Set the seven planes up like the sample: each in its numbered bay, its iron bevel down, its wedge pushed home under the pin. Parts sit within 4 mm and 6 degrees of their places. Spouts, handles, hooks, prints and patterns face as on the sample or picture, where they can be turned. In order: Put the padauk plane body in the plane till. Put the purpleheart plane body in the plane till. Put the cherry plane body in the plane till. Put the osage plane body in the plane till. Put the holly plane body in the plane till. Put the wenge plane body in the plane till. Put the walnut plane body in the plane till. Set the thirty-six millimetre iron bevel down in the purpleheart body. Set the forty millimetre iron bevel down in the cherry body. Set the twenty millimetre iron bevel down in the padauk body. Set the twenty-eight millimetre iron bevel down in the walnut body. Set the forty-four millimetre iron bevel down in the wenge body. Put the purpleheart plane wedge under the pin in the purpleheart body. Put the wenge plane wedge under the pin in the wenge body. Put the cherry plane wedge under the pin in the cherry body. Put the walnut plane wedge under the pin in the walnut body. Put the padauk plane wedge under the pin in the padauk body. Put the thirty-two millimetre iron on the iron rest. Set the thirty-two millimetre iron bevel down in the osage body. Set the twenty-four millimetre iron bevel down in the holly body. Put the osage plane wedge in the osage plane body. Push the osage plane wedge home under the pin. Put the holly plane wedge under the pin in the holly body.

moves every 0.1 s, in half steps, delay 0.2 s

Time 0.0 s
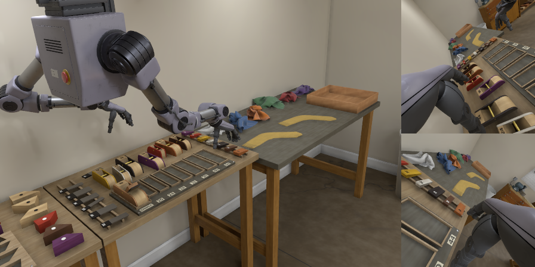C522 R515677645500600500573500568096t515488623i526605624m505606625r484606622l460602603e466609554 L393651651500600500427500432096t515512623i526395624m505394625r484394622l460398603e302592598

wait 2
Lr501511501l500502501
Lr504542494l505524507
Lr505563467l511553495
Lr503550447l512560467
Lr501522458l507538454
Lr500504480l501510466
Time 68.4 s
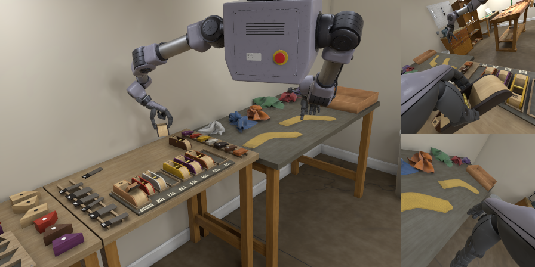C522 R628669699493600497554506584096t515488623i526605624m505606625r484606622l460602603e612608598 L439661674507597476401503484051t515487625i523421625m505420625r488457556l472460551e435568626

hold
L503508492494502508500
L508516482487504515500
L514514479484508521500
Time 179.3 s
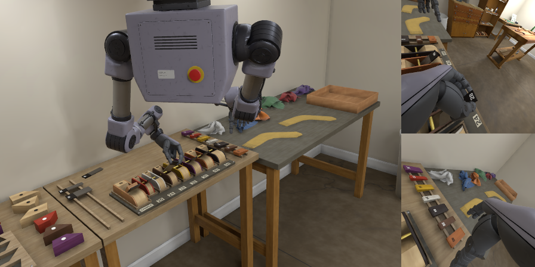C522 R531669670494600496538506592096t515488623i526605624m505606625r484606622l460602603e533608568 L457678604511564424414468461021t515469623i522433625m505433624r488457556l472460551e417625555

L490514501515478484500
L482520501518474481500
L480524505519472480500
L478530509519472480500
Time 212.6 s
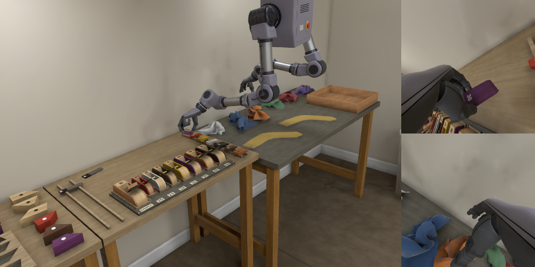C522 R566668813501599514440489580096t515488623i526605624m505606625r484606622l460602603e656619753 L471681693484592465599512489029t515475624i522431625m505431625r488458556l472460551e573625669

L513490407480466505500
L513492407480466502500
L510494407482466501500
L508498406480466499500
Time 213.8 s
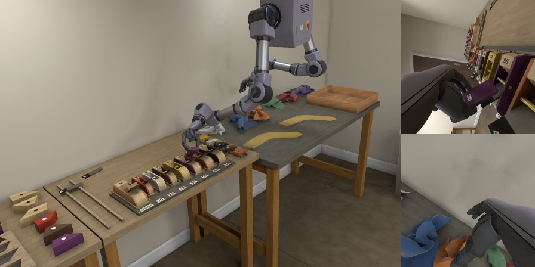C522 R566668813501599515440489580096t515488623i526605624m505606625r484606622l460602603e656619753 L478679635521571432584522550029t515475624i522431625m505431625r488458556l472460551e560620652

hold
hold
hold
hold
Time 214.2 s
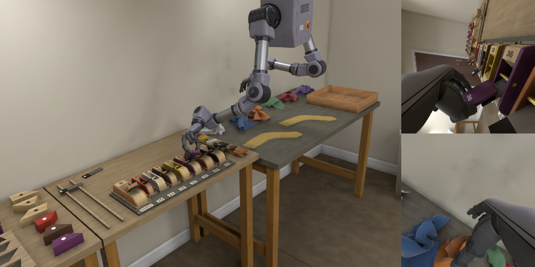C522 R566668813501599515440489580096t515488623i526605624m505606625r484606622l460602603e656619753 L479680632524569431582523552029t515475624i522431625m505431625r488458556l472460551e558620653

hold
L500500503
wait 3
L494510503502502496500
L491516505503502494500
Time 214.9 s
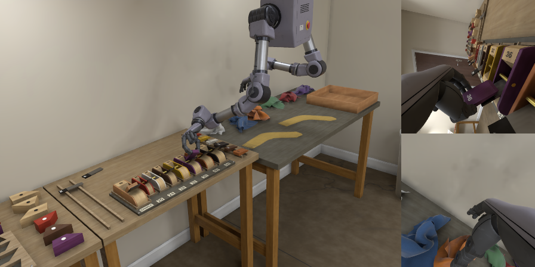C522 R566668813501599515440489580096t515488623i526605624m505606625r484606622l460602603e656619753 L479680633524569431582523552029t515475624i522431625m505431625r488458556l472460551e558620653

L497512508503502497500
L503506506501500499500
L499508501507490490500
L489514500515478484500
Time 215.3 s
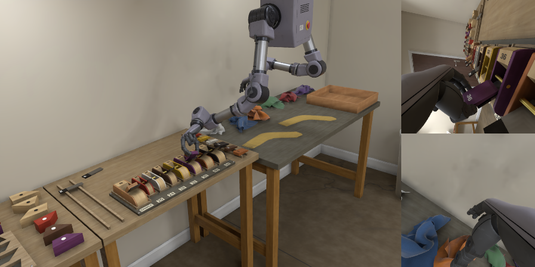C522 R566668813501599515440489580096t515488623i526605624m505606625r484606622l460602603e656619753 L478682634525569432583520551029t515475624i522431625m505431625r488458556l472460551e557621655

L480522505519474482500
L478526509518474481500
L483520508510484488500
L487512507
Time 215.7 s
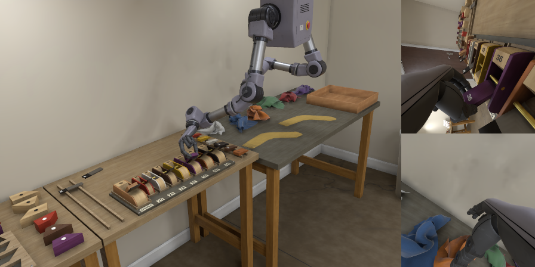C522 R566668813501599515440489580096t515488623i526605624m505606625r484606622l460602603e656619753 L477686635540572443577507563029t515475624i522431625m505431625r488458556l472460551e549621658

L493514507
L490514509
L490514509
L490516512
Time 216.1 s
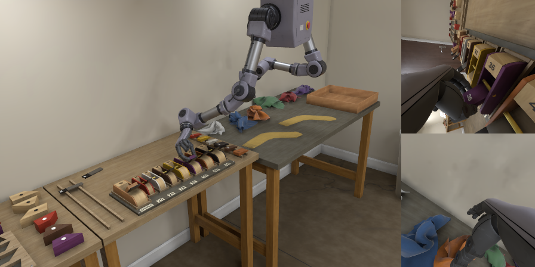C522 R566668813501599515440489580096t515488623i526605624m505606625r484606622l460602603e656619753 L474690637548572450573500569029t515475624i522431625m505431625r488458556l472460551e542620664

L494514511503500500500
Lt510449473m500524489r500499499
L495510510
hold
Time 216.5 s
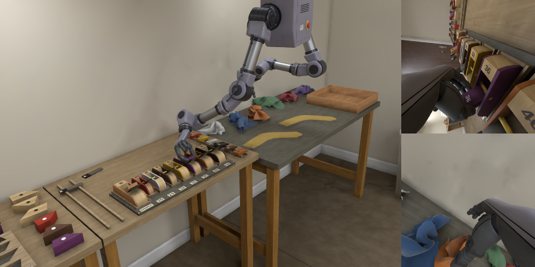C522 R566668812501599515440489580096t515488623i526605624m505606625r484606622l460602603e656619753 L473691637549571449572500569029t511475624i522432625m505431624r488458556l472460551e539620667

hold
L498506504
L501502501
L503498497
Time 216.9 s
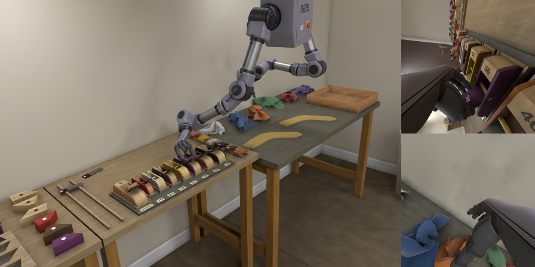C522 R566668813501599515440489580096t515488623i526605624m505606625r484606622l460602603e656619753 L473691637549571449572500570029t510475624i522432625m505431624r488457556l472460551e539620667

L504496496
L504496496
L502496496
hold
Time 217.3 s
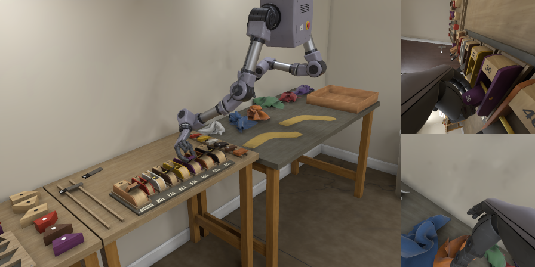C522 R566668813501599515440489580096t515488623i526605624m505606625r484606622l460602603e656619753 L473691637548572450572499569029t511475624i522431625m505431625r488457556l472460551e541620665

hold
L499498499t506460483i498521493m500519492
L497500500t502485497i499507499m500507498
Lt500501500i500499500m500500501
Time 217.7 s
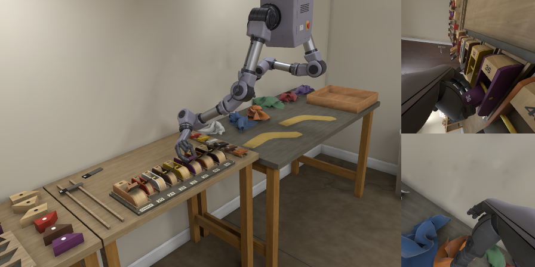C522 R566668813501599515440489580096t515488623i526605624m505606625r484606622l460602603e656619753 L473691637548572450572499569029t511475624i522431625m505431625r488457556l472460551e541620664

L499498501m500499500
L493484510i500499500
L486472521501504501500t500499499i500499500m500499499
L493476531504514504500t500502500i500497500m500497500
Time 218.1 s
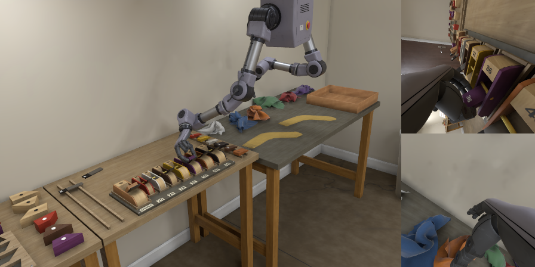C522 R566668813501599515440489580096t515488623i526605624m505606625r484606622l460602603e656619753 L473689637548572450572499569034t511478624i523429625m505429625r488457556l472460551e541620665

L513486537508524506500t501504500i500496500m500495500r500501503l500501502
L528494542512528508500t502507500i501493500m500493500r500503506l500501504
L532496544514532509500t503508500i501491500m500491500r500503507l500501504
L532498544514534509500t502508500i501490500m500490500r500501506l500501505
